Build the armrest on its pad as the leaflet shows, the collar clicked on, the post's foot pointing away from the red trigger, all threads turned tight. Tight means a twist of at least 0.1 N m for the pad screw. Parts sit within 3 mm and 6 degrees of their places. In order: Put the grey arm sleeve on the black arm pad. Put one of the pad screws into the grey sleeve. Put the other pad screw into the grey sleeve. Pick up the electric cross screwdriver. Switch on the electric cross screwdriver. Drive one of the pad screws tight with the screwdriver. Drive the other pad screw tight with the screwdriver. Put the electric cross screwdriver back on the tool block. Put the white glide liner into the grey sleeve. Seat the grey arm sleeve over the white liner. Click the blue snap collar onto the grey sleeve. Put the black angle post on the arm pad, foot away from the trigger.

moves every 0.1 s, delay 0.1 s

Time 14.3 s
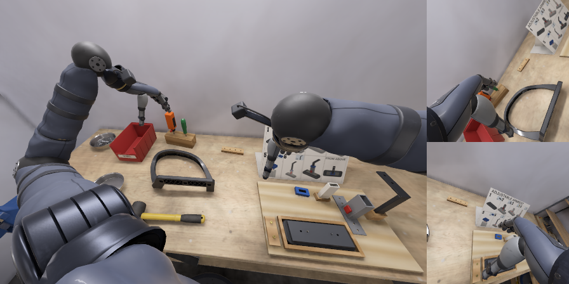C541 R539579320500600500554500584096t515488623i521606624m504606625r487607622l472604602e600533266 L442570362500600500446500416096t515512623i521394624m504394625r487393622l472396602e387577303 E533541

E404501
E413501
E442500
hold
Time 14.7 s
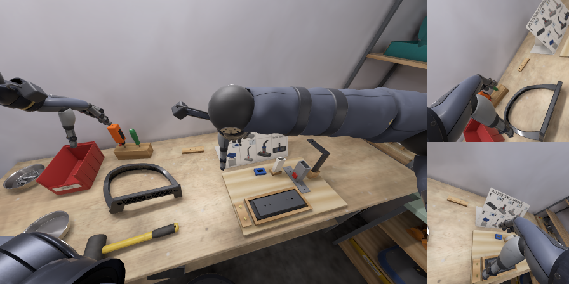C542 R507579327500600500522500598096t515488623i521606624m504606625r487607622l472604602e582533297 L400570334500600500478500403096t515512623i521394624m504394625r487393622l472396602e369577260 E513541

hold
hold
hold
hold
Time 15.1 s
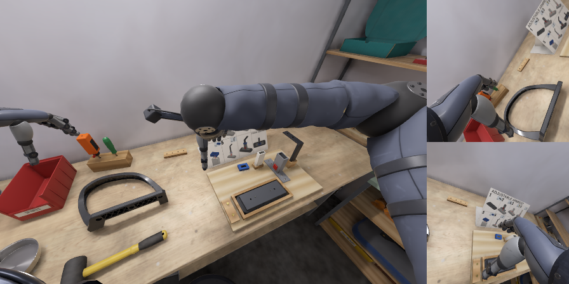C542 R497579327500600500512500599096t515488623i521606624m504606625r487607622l472604602e575533305 L390570323500600500488500401096t515512623i521394624m504394625r487393622l472396602e366577246 E507541

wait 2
Rr500499500
Ri501500500m501500500r500482501l500495503
Ri502500500r501452490l503467506
Ri502500500m502500500r502438461l507440489
Rr502458450l507444459
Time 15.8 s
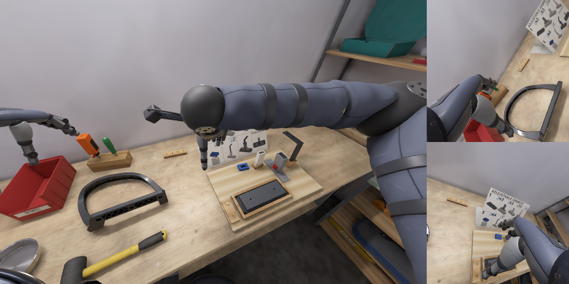C542 R497579327500600500512500599096t515488623i523605624m505606625r488569617l474581609e575533305 L390570323500600500488500401096t515512623i521394624m504394625r487393622l472396602e366577246 E507541

Rr501484463l502473455
Rr501498482l501495474
Rr501500493
Rr500501496l501500498
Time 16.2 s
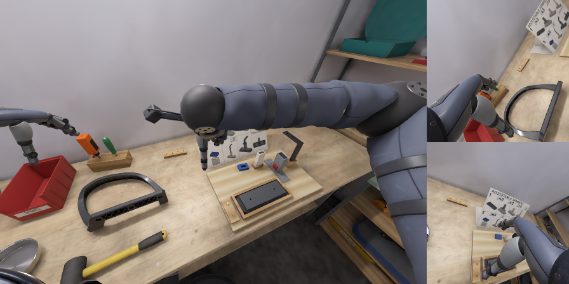C542 R497579327500600500512500599096t515488623i523606624m506606625r490540568l479538564e575533305 L390570323500600500488500401096t515512623i521394624m504394625r487393622l472396602e366577246 E507541

Rr500500498l501500498 Li499500500m500505500r500501500
Li497500500m500529496r500518501l500505503
Rr500500499l500500498 Li496500500m501553477r501547490l503533506
Li495500500m502551460r502562461l507560489
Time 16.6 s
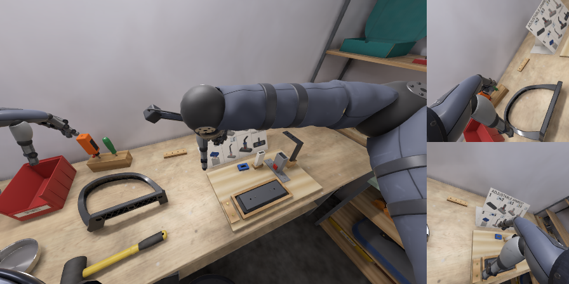C542 R497579327500600500512500599096t515488623i523606624m506606625r490540567l479538562e575533305 L390570323500600500488500401092t515512623i519394624m504415623r488406623l472400605e366577246 E507541

Lm502529456r502542450l507556459
Rl500501499 Lm501510473r501516459l502527455
Ll501504474
Lm500501497l500499493
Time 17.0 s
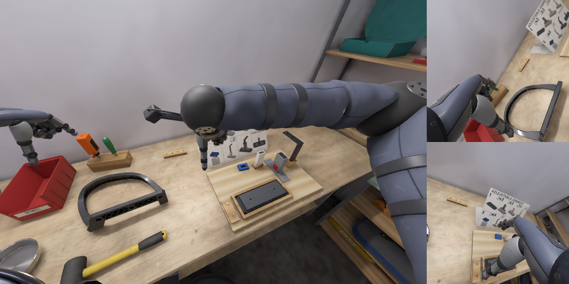C542 R497579327500600500512500599096t515488623i523606624m506606625r490540566l479539560e575533305 L390570323500600500488500401071t515512623i515395624m506456576r489460568l478461564e366577246 E507541

Lr501500498l501500498
Ll501500498
Ll501500498
Rt500502501i500496501m500498500 Lt500498501i500506502l500500497
R505502502500501500500t500510501i500486501m500489500 Lt500489501i500516500
R511504505500503500500t500511501i500486501m500488500 Lt500488501i500516498
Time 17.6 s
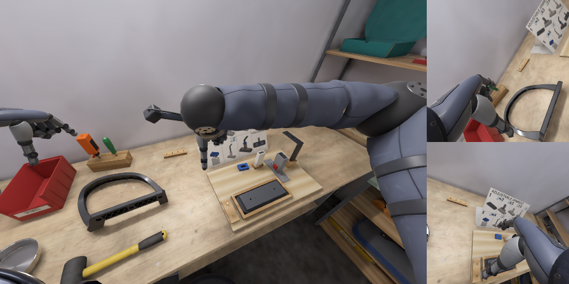C542 R497579328500600500512500599094t515492624i523599626m506602625r490540566l479539560e576533305 L390570323500600500488500401065t515510624i515403626m506457574r490460566l479461560e366577246 E507541

R520509510500507500500t500513501i501489500m500488500 Lt500487501i500511494
R530513515500511500500t500512500i501489500m500488500 Li501512483
R538517518500513500500t500512500i500489500m500488500 Li501511486
R542518520500514500500t500511500i500496500m500488500 Lt500500497i501510490
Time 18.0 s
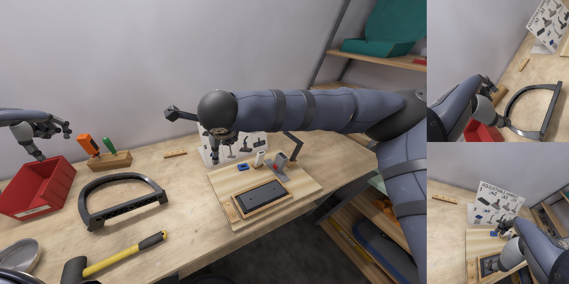C542 R507583333500600500524500597065t515506625i524585626m506588625r490540566l479539560e581535304 L390570323500600500488500401042t515496626i516421613m506457574r490460566l479461559e366577246 E507541

R544519521500514500500t500504500i500496500m500495500e527510492 Lt500495493i501509498
R544519521500515500500t500503500m500496500 Lt500490485i501510500
R543519521500515500500t500500499i500499500m500499500 Lt501489484i501505500
R543519522500515500500t500511499i499495499m500493499r500500498l500500498 Lt501491489i501504500
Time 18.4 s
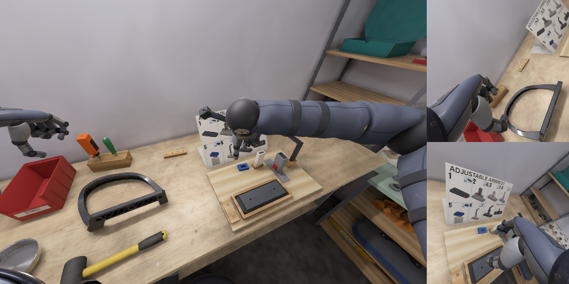C542 R528593344499600499548501588051t515513624i524579626m506579625r490540566l479539560e595542300 L390570323500600500488500401026t516486611i517433608m506457574r490460566l479461559e366577246 E507541

R544519522501515499500t500501500i500498500m500499500r500500501l501500500 Lt501491495
R544519521501515499500t500500501i500499500m500501500r500500501e516509492 Lt501490499i500502500
R543518521500514500500t500497500i500502500r500500501l500500501e515509492 Lt500497499i500502499
R543518521500514500500t500499500e513510493 Lt500493497i501509496m500500498r500500498l500499499
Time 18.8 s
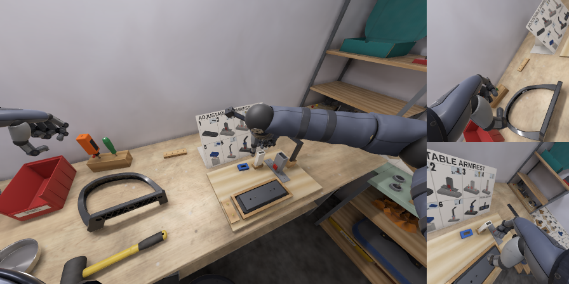C542 R545600352500600500564500577047t515516625i524577625m506578625r490540566l479539560e601546298 L390570323500600500488500401015t517476607i518435608m506457574r490460566l479461559e366577246 E507541

R543519521500515500500i500501500e511511494 Lt500498500i499500500m500499500r499500500l500499500
R544519521501515500500e507509496 Lt501497500i500497501l500500501
R544519522501515499500 Lt500500501m500500501r500500501
R543518522500515499500 Lt501499500
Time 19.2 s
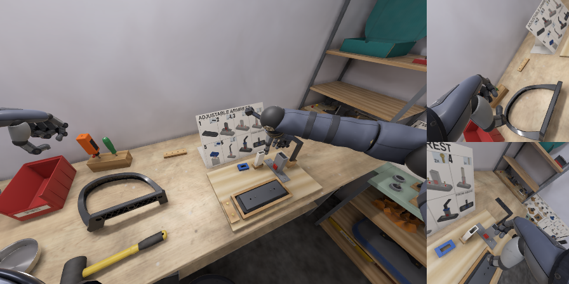C542 R564609362500600500580500560048t515515624i524579625m506578625r490540566l478539560e606550295 L390570323500600500488500401011t517472606i518436607m506456574r490460566l478461560e366577246 E507541

R540519520500514500500 Lt500499500
R537519518501512500500
R531518515501510500500
R523518511501508499500
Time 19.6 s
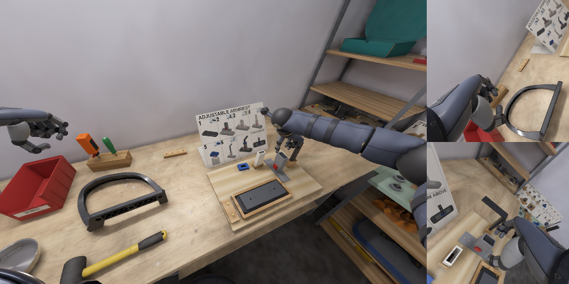C542 R582617371500600500590500543048t515515624i524579625m506578625r490540566l478539560e606555295 L390570323500600500488500401010t517471606i518435608m506457574r490460566l478461560e366577246 E507541

R513515506500505499500
R504511502
R500506500
hold
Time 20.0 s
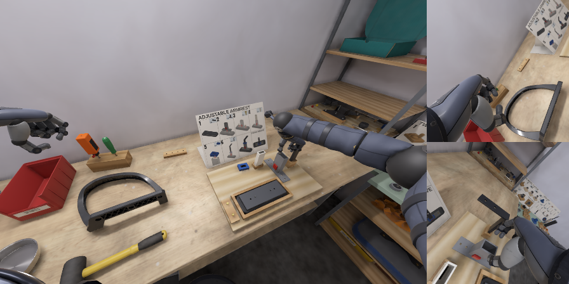C542 R587623373500600500593500537048t515515624i524579625m506578625r490540566l478539560e605560296 L390570323500600500488500401010t517471606i518435608m506457574r490460566l478461560e366577246 E507541

R500500500
hold
hold
R500506499e499499501
R499513498
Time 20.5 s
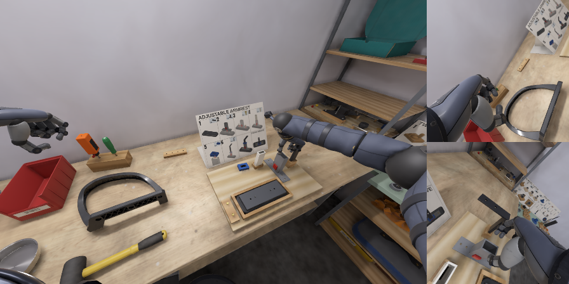C542 R587624373500600500593500537048t515515624i524579625m506578625r490540566l478539560e605560296 L390570323500600500488500401010t517471606i518435608m506457574r490460566l478461560e366577246 E507541

R499518498
R499521499501500501500
R500519500
R500514500
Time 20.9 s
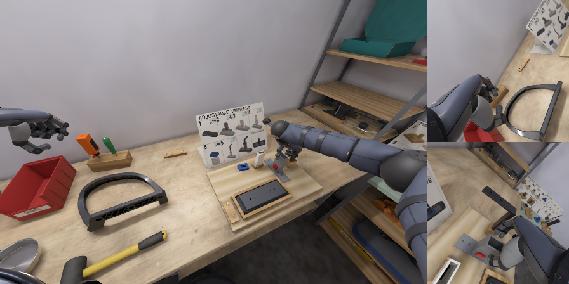C542 R586633373499600500593500537048t515515624i524579625m506578625r490540566l478539560e604564296 L390570323500600500488500401010t517471606i518435608m506457574r490460566l478461560e366577246 E507541

R500507500
hold
R500500499
hold
hold
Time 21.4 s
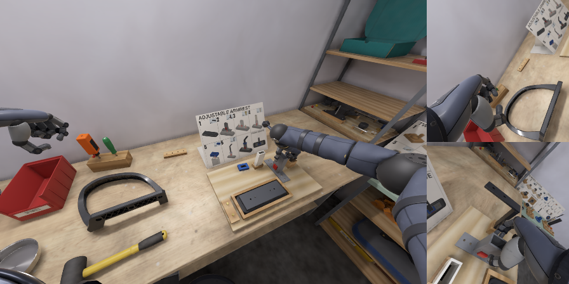C542 R586635373499600501593500537048t515515624i524579625m506578625r490540566l478539560e604565296 L390570323500600500488500401010t517471606i518435608m506457574r490460566l478461560e366577246 E507541

hold
Rt500505500i500495500m500495500
hold
Rt500505500i500495500m500495500
Rt500504500i500495500m500495500
Rt500504500i500495500m500495500
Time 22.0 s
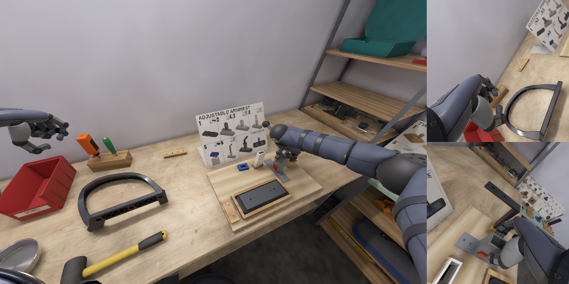C542 R586635373499600501593500537039t515520624i524574625m506573625r490540566l478539560e604565296 L390570323500600500488500401010t517471606i518435608m506457574r490460566l478461560e366577246 E507541

Rt500504500i500495500m500495500
Rt500504500i500495500m500495500
Rt500504500i500495500m500495500
Rt500505500i500495500m501500500
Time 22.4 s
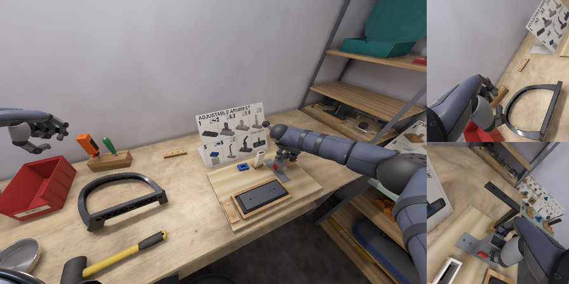C542 R586635373499600501593500537027t515524625i524567626m506567625r490540566l478539560e604565296 L390570323500600500488500401010t517471606i518435608m506457574r490460566l478461560e366577246 E507541

Rt500506499i500497499m500498499l500500499
Rt501517495i499493497m500493497r500500497l501500497
Rt502526491i498487496m499487495
Rt502527490i498486495m499486494r500500497l501501497
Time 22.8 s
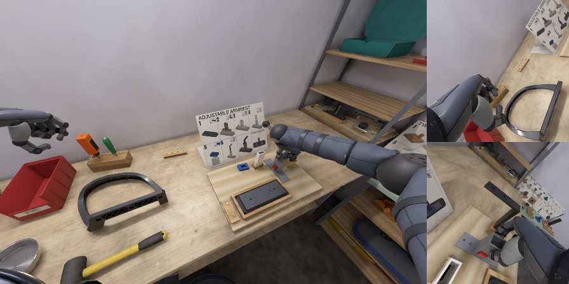C542 R586635373499600501593500537024t515527624i524566625m506566625r490540564l479539558e604565296 L390570323500600500488500401010t517471606i518435608m506457574r490460566l478461560e366577246 E507541

Rt503527490i498485495m499485494r500500497l501500497
R500496500r500500497l500500498
R500490500r500500497l500500498
R500485497500497500500r500500497l500500498
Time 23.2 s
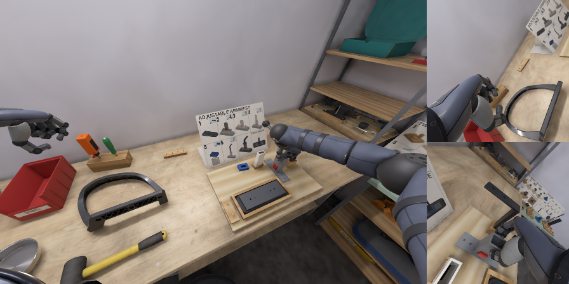C542 R586633373500600500593500537023t516527624i524566625m506565625r490540560l479540555e604564296 L390570323500600500488500401010t517471606i518435608m506457574r490460566l478461560e366577246 E507541

R498484491500492500500
R498486485500488500500r500501498l500501498
R497489480500484500500e521488484
R496491478500482500500
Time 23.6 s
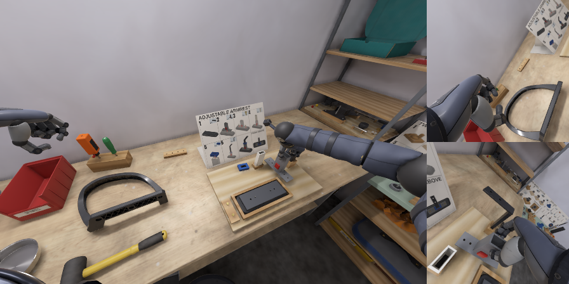C542 R585627367500600501585500553023t516527624i524566625m506565625r490541558l479541552e612560290 L390570323500600500488500401010t517471606i518435608m506457574r490460566l478461560e366577246 E507541

R496492477500481500500r499501499l500501499
R496493478500481500500
R495493478499481500500
R494493479499481500500t502527490r500501499
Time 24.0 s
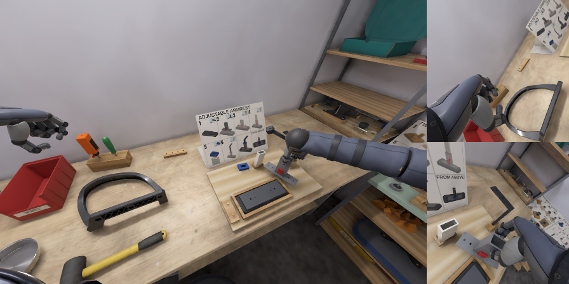C542 R583624357500600500566500575023t516527624i524566625m506565625r490541557l478541551e622557281 L390570323500600500488500401010t517471606i518435608m506457574r490460566l478461560e366577247 E507541

R493493480500481500500
R491493481500481500500e513494481
R490493482500482500500e512495482
R488493483500482500500e510496483
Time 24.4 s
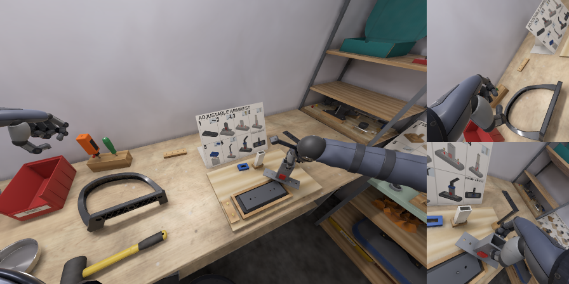C542 R579622348501600501542499591023t516527624i524566625m506565625r490542556l478542551e628557272 L390571323500600500488500401010t517471606i518435608m506457574r490460566l478461560e366578246 E507541

R487494484500481501500e508497485
R485493486499481501500
R484492487500481500500
R483493488500481500500
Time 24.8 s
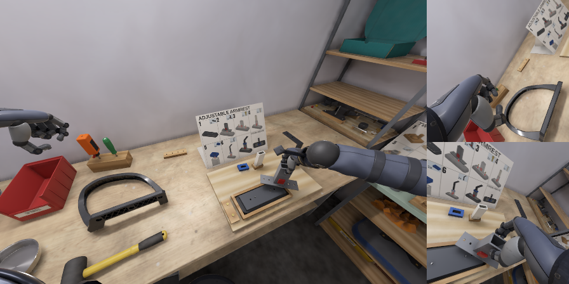C542 R573619342500600500514499599023t516527624i524566625m506565625r490542556l478542551e631555266 L390571323500600500488500401010t517471606i518435608m506457574r490460566l478461560e366578246 E507541

R481493489500481500500
R480494490500481500500
R480494490499481500500
R480496490500482500500
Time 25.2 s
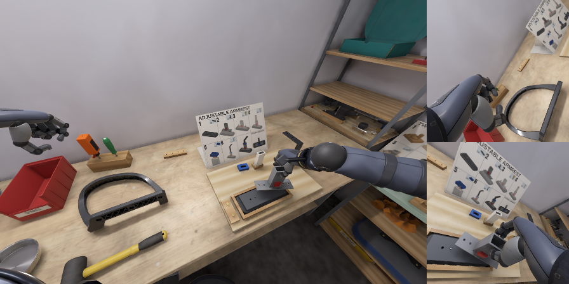C542 R565616337501600500485500599023t516527624i524566625m506565625r490542556l478542551e632554265 L390571323500600500488500401010t517471606i518435608m506457574r490460566l478461560e366578246 E507541

R480499490500482501500e500496500
R483506492500485501500
R488513495500489500500
R493517496499494500500
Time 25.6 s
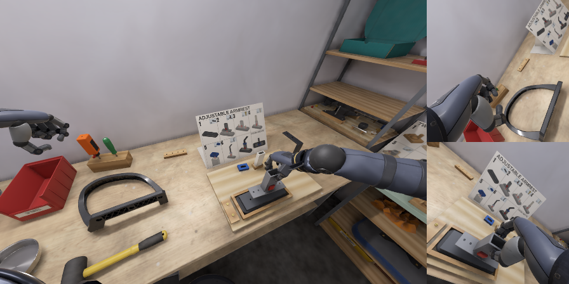C542 R557619334500600500463500593023t516527624i524566625m506565625r490542556l478542551e632554266 L390571323500600500488500401010t517471606i518435608m506457574r490460566l478461560e366578246 E507541

R498514499500498500500
R500509500
hold
R500500499
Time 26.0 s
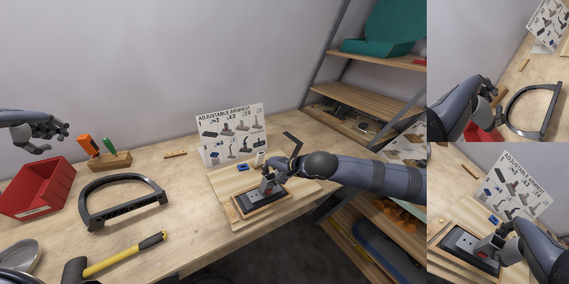C542 R557623333501600500461500592023t516527624i524566625m506565625r490542556l478542551e631556266 L390571323500600500488500401010t517471606i518435608m506457574r490460566l478461560e366578246 E507541

hold
R500500500
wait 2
R500502500500499501500
R500505501499499501500
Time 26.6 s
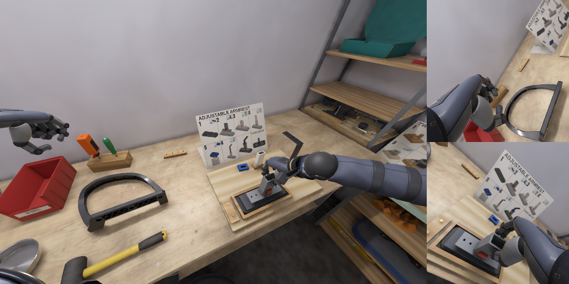C542 R557624333500600500461500592023t516527624i524566625m506565625r490542556l478542551e631556266 L390571323500600500488500401010t517471606i518435608m506457574r490460566l478461560e366578246 E507541

R501507502499499501500
R500507502
R500506501499499500500
R500506500
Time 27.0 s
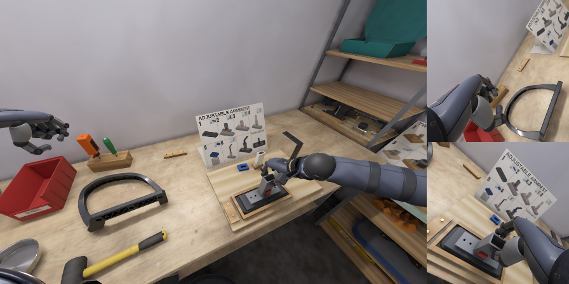C542 R557626334499600500459500591023t516527624i524566625m506565625r490542556l478542551e631558267 L390571323500600500488500401010t517471606i518435608m506457574r490460566l478461560e366578246 E507541

R500505499500500500500
R500504499
R500502500
hold
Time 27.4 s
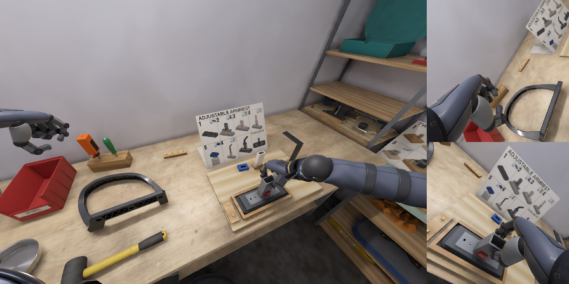C542 R557629334499600499459501591023t516527624i524565625m506565625r490542556l478542551e631559267 L390571323500600500488500401010t517471606i518435608m506457574r490460566l478461560e366578246 E507541

hold
hold
Le500503502
Re500498501 Le501506505
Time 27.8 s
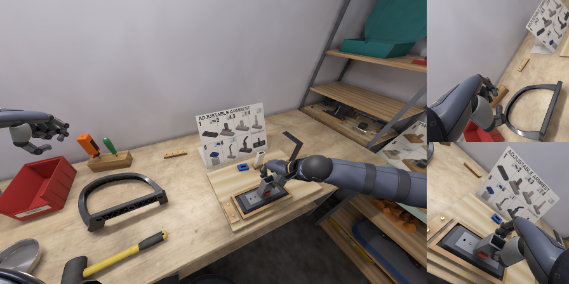C542 R557629334499600499459501591023t516527624i524565625m506565625r490542556l478542551e631559267 L390571323500600500488500401010t517471606i518435608m506457574r490460566l478461560e366578246 E507541

Le502507507
R500502500t501519495i499491498m500491497 L501501501
Rt500504499i500498499m500498499 L506507501
Rt500499500i500501500m500501500 L513515502500499500500
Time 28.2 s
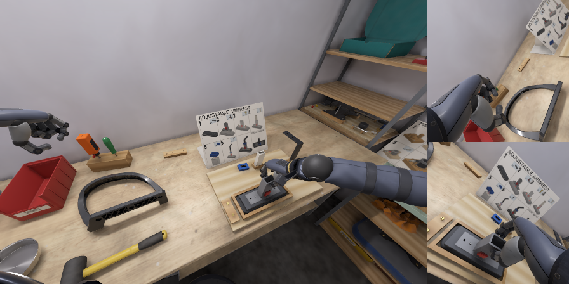C542 R557628334499600499459500591025t515526624i524566625m506565625r490542556l478542551e631557268 L391572323500600500488500401010t517471606i518435608m506457574r490460566l478461560e367580248 E507541

Rt500498500i500502500m500502500 L521526503500497500500
Rt500497500i500503500m500503500 L526532504500497500500
Rt500495500i500505500m500505500r500500501l500500501 L524528504500498500500
R500498500t500491500i500509500m500509500r500500503 L520523503500498500500
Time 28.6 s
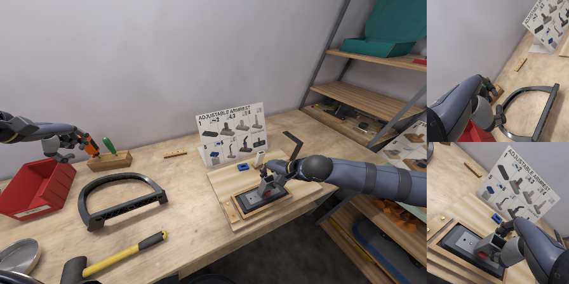C542 R557629334499600499459501591030t515523624i524568625m506568625r490542556l478542551e631558267 L400582325500600500491500400010t517471606i518435608m506457574r490460566l478461560e368584246 E507541

R500491500t500493500m500508500r500499503l501498505 L518521502500498500500
R500483500t500497500r500498507l500499503 L517521502501498500500
R500476500r500499505l501497504 L517521502501498499500
R501473502500499500500r500500504l501498503 L517522502500498499500e502506499
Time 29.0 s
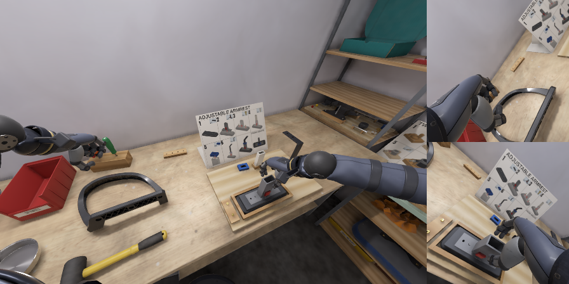C542 R557622334499600499459501591046t515516624i524577625m506577625r490540563l478540556e631555266 L409593326500600500495500400010t517471606i518435608m506457574r490460566l478461560e369586245 E507541

R504475507500495500500r500500502 L518522502500498500500e503507503
R507482513500491500500r500500502 L521523503500498500500
R509497519500486500500l500501501 L528531505500497500500
R510509521500484500500 L534535505501497500500
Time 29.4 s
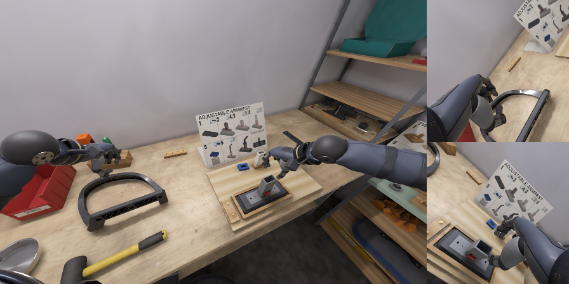C542 R559615340499600499447501585046t515516624i524577625m506577625r490540566l479538558e631552267 L419605328500600499499499400010t517471606i518435608m506457574r490460566l478461560e369586247 E507541

R509511516500488500500l500501501 L534529503501498500500
R507508509501492500500 L530521501500498500500e498486522
R505507505501494500500l500500501 L528518499500498499500e506507523
R505507505500494500500 L534517498e518534527
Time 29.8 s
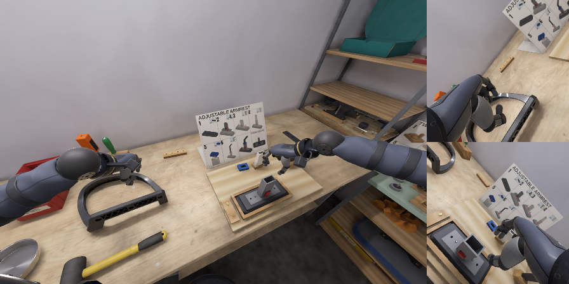C542 R562619344499600499435500576046t515516624i524577625m506577625r490540566l479539559e630554268 L432616328500600500502500400010t517471606i518435608m506457574r490460566l478461560e368582256 E507541

R506508507500492500500 L542516498500499500500e530551534
R508510506500491500500 L542513499500499500500e534547533
R511511504500491500500 L535510499500499500500
R512510501500490500500 L529508497
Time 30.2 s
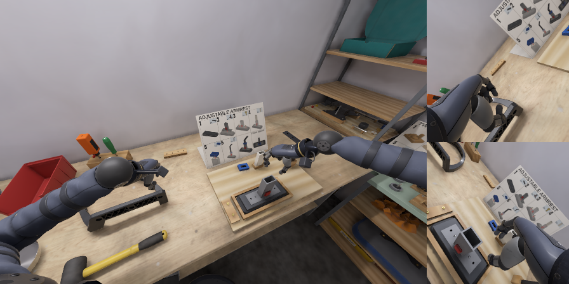C542 R565623347500600499427500569046t515516624i524577625m506577625r490540566l479539560e630556269 L448621328500600500503500400010t517471606i518435608m506457574r490460566l478461560e379598266 E507541

R511509500501490500500 L527507497
R511510499501491500500 L526507497500499500500
R512510497500491500500 L526508498
R513511495500490500500 L527508499
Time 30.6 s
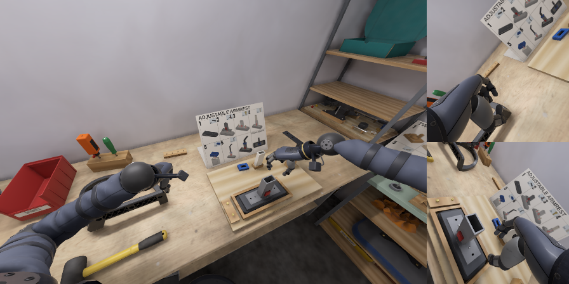C542 R571628347500600500417500556046t515516624i524577625m506577625r490540566l479539560e630561269 L461625327500600500505500400010t517471606i518435608m506457574r490460566l478461560e393610277 E507541

R513511495500490500500 L528507498
R514511493500489500500e501503498 L527507497500499500500
R516511492500488500500e501505497 L526507498
R514510493500490500500e501507497 L526507498
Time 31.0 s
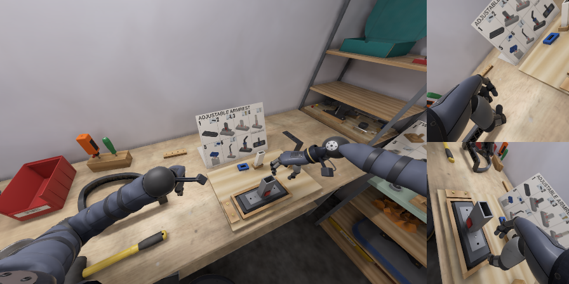C542 R576632344500600500410500543046t515516624i524577625m506577625r490540566l479539560e630563268 L472628326500600500506500400010t517471606i518435608m506457574r490460566l478461560e402615281 E507541

R509508495500493500500 L527507498
R505504498 L528507498500499500500
R502501499500499499500 L527508498
R501500500 L526508498
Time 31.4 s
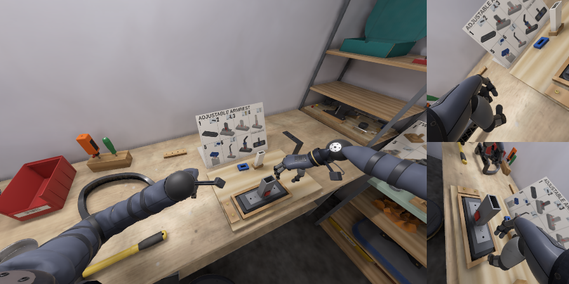C542 R580635343500600500406500535046t515516624i524577625m506577625r490540566l479539560e631565267 L484631326500600500506500400010t517471606i518435608m506457574r490460566l478461560e414620285 E507541

L526507498e523505507
L527507498500499499500e524504507
L527507498
L527507498
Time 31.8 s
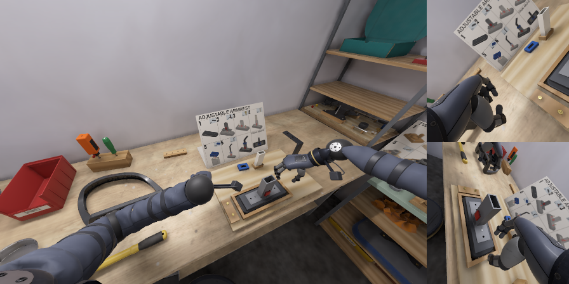C542 R580635343500600500406500535046t515516624i524577625m506577625r490540566l479539560e631565267 L496634325500600500508500400010t517471606i518435608m506457574r490460566l478461560e425622288 E507541

L527507498500499500500
L530512498
L534520497
L529526497
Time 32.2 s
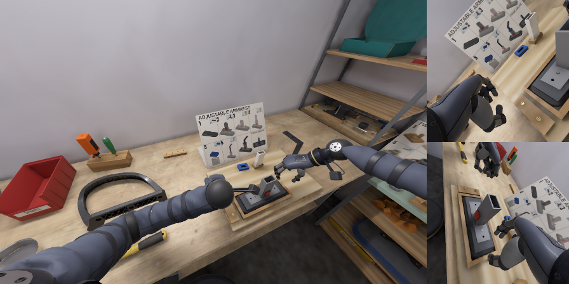C542 R580635343500600500406500535046t515516624i524577625m506577625r490540566l479539560e631565267 L511640324500600500508500400010t517471606i518435608m506457574r490460566l478461560e440625289 E507541

L517528498e507505494
L506524500e499503495
L500517500e496502495
L499509500
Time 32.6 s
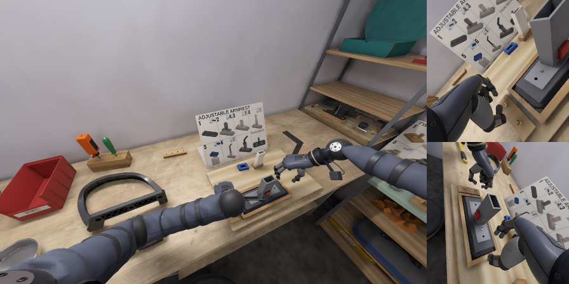C542 R580635343500600500406500535046t515516624i524577625m506577625r490540566l479539560e631565267 L515650324500600500508500400010t517471606i518435608m506457574r490460566l478461560e442627287 E507541

L500503500
L500501500500499500500
hold
hold
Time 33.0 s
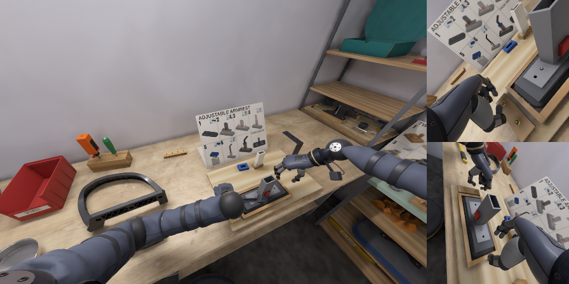C542 R580635343500600500406500535046t515516624i524577625m506577625r490540566l479539560e631565267 L515652324500600500509500400010t517471606i518435608m506457574r490460566l478461560e441627286 E507541

hold
Rt500499500i500502501m500499500
Rt500492501i498510502m499488495
Rt500482501i495520501m499472477
Rt500476499i495523498m500472462
